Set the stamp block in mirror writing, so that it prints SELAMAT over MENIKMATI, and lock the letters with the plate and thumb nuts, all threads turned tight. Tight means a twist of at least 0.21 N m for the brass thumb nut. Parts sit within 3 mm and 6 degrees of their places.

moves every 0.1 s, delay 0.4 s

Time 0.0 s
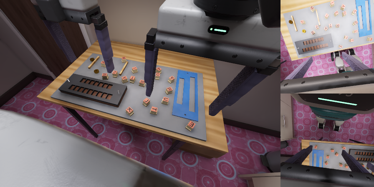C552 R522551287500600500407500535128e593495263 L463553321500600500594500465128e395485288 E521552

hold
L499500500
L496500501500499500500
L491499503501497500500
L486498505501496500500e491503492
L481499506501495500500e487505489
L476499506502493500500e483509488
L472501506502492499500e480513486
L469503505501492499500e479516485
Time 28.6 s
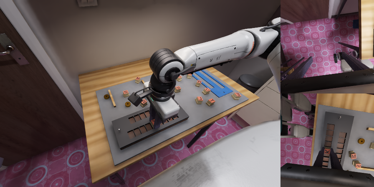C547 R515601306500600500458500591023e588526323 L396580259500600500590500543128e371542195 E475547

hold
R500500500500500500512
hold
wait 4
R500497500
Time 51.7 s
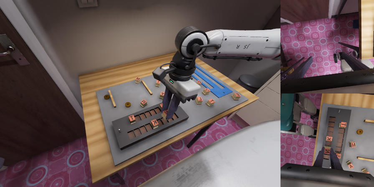C547 R526594311494599488458508590023e605528313 L396581259500600500590500543128e371542194 E475547

R500505500
R501503502
R502501504
R501502503502500499500
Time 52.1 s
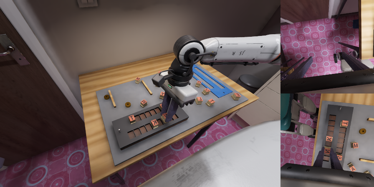C547 R526599311494599488458509590023e605530313 L396581259500600500590500543128e371542194 E475547

R500503502505500498500
R500505501507500497500
R500506501507501496500
R499505500506500497500
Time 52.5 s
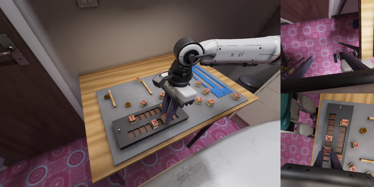C547 R527600312494599488458509590023e606530313 L396581259500600500590500543128e371542194 E475547

R499504500505500498500
R499502500
hold
hold
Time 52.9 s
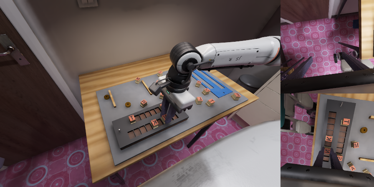C547 R527602311499600498458501591023e602530315 L396581259500600500590500543128e371542194 E475547

R500501500500500500512
hold
hold
hold
hold
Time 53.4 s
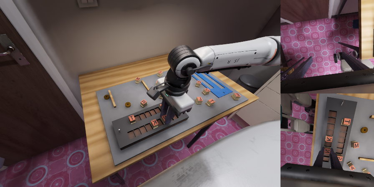C547 R526602311500600500459500591023e601530316 L396581259500600500590500543128e371542194 E475547

hold
R500495500
R500486500
R503483502500501500500
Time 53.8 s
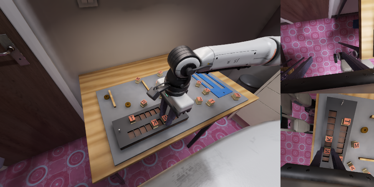C547 R526602311500600500459500591035e601530316 L396581259500600500590500543128e371542194 E475547

R510488506500503500503
R522494513500506500500
R536498522500509500500
R545499527500511500500
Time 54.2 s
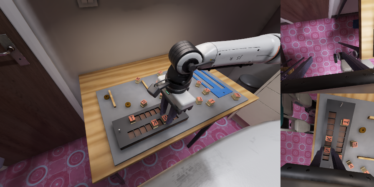C547 R527598311500600500459500591035e602529316 L396581259500600500590500543128e371542194 E475547

R547500529500512500500
R547501529500513499500
R547501529500513499500
R545501528500512499500
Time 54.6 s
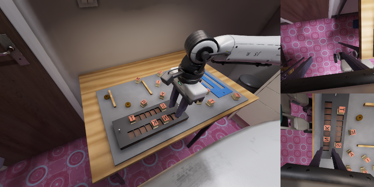C547 R539596319500600500469500595038e611530308 L396581259500600500590500543128e371542194 E475547

R543502526501511499500
R536502521501509499500
R524502514500506500500
R512502508500503500500
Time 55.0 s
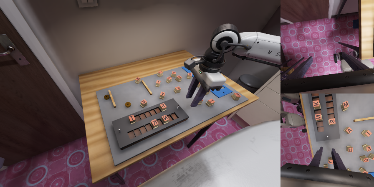C547 R562596333499600499490501600038e624533291 L396581259500600500590500543128e371542194 E475547

R504501504501501499500
hold
hold
hold
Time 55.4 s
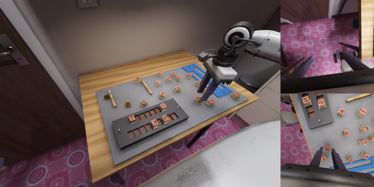C547 R574597340499600499500501600038e627534287 L396581259500600500590500543128e371542194 E475547

R500507499500501500500
R500514499
R500516500
R499515500
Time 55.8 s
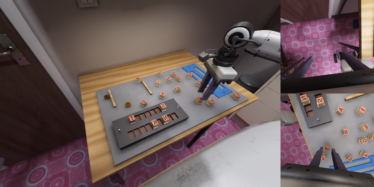C547 R574597340500600500501500600038e627534287 L396581259500600500590500543128e371542194 E475547

R499513500
R500509500
R501504500
R500501500
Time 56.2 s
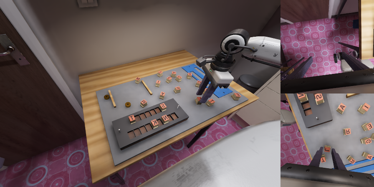C547 R574604340500600500501500600038e627534287 L396581259500600500590500543128e371542194 E475547

hold
R500500500500500500462
hold
hold
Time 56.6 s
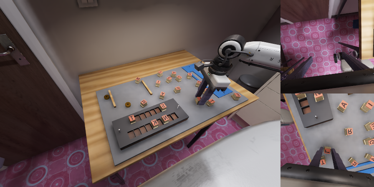C547 R574606340500600500501500600038e627534287 L396581259500600500590500543128e371542194 E475547

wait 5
R500486500
R498472500
R491469497499498500500
R481475494498496500500
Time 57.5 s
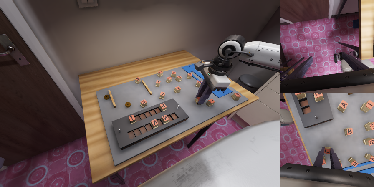C547 R574606340500600500501500600023e627534287 L396581259500600500590500543128e371542194 E475547

R464485489498492501500
R449494484497489502500
R442499482496488502500
R441501482496487503500
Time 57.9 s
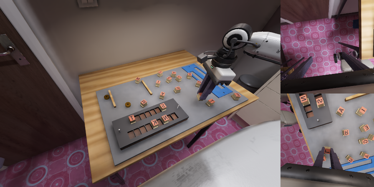C547 R571595339500600500499500600023e625533290 L396581259500600500590500543128e371542194 E475547

R442501482497487504500e468493533
R442500481497488504500
R444500482497489504500
R450502484497489504500
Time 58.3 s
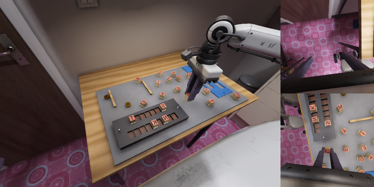C547 R548593332498600495483505598023e615532304 L396581259500600500590500543128e371542194 E475547

R464502489498492503500
R478501493499496502500
R490500497500498501500
hold
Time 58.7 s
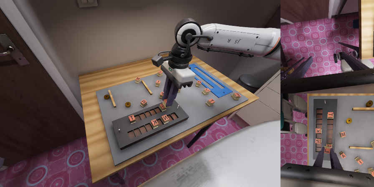C547 R523593324495599489464508593023e598530318 L396581259500600500590500543128e371542194 E475547

hold
hold
hold
R501505501
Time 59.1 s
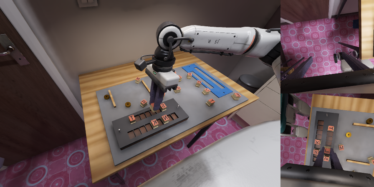C547 R515593321494599488458509590023e593530321 L396581259500600500590500543128e371542194 E475547

R501511501
R501512500
R500510499
R500508500
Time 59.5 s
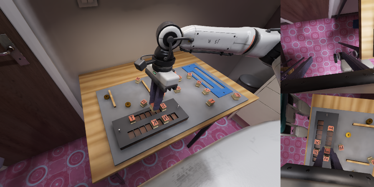C547 R515593321494599488458508590023e594531321 L396581259500600500590500543128e371542194 E475547

R500505500
R501503502
R502502503
R501502503502500499500
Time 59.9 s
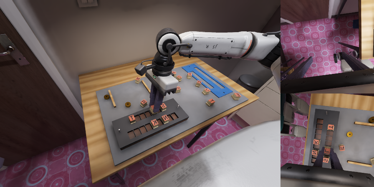C547 R515598321494599488458508591023e594532321 L396581259500600500590500543128e371542194 E475547

R501503503505500498500
R501505502507500496500
R501506501507500496500
R501506501506500497500
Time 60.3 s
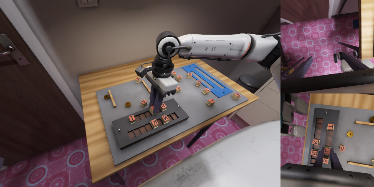C547 R515599322493599488458509590023e594533321 L396581259500600500590500543128e371542194 E475547

R500504500505500498500
R501503500503500498500
R501503501
R501503501
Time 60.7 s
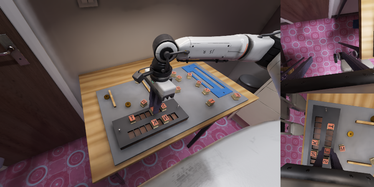C547 R515601322498600496458502591023e592532322 L396581259500600500590500543128e371542194 E475547

hold
R500500500500500500500
hold
hold
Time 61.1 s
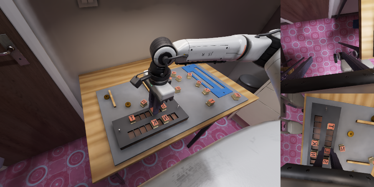C547 R515601322499600500458500591023e591532322 L396581259500600500590500543128e371542194 E475547

hold
R500500500500500500512
hold
hold
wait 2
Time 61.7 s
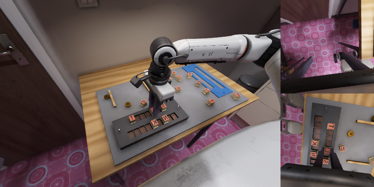C547 R515601321499600500458500591023e590532322 L396581259500600500590500543128e371542194 E475547

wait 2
R500494501
R501487501500501499500
R502486506500503499503
R503490513500506500500
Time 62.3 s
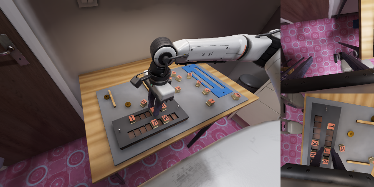C547 R515601321499600500458500591035e591532322 L396581259500600500590500543128e371542194 E475547

R506495527500513500500
R509499542500520500500
R511500549500522500500
R512500550500523500500
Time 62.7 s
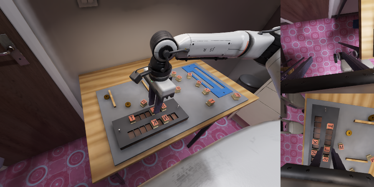C547 R516596323500600500461500592036e591530322 L396581259500600500590500543128e371542194 E475547

R511501550501523500500
R511501549501523500500
R510502548501522500500
R509502545501521500500e488497505
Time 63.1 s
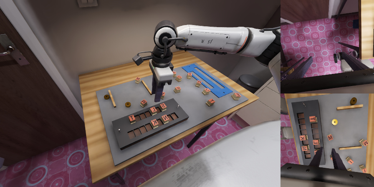C547 R520595342500600499490501600038e592531322 L396581259500600500590500543128e371542194 E475547

R507502534501516499500
R504502522502510499500
R502502511
R501501504501501500500
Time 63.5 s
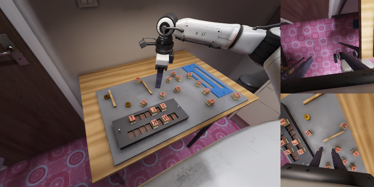C547 R524596363499600499525501597038e587531324 L396581259500600500590500543128e371542194 E475547

hold
hold
R500507500
R500514499
